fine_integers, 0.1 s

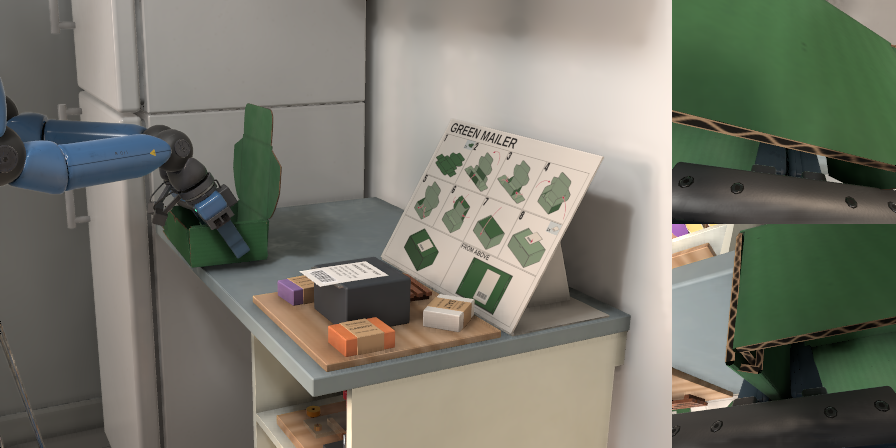R 552 -106 879, 52 -5 -85, 8 100 -2, 16. L 570 95 862, 51 10 -86, -22 98 -1, 6. Base. Camera 58 -1571 1350, 41 87 -27, 90 -43 0
55223,-10640,87904,958,25946,-493,1644,56976,9527,86154,-2876,25842,657,635,0,0,0

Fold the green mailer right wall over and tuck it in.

55442,-12254,88130,942,25935,-850,0,57203,10074,84703,-2914,25654,771,0,-19,9,3
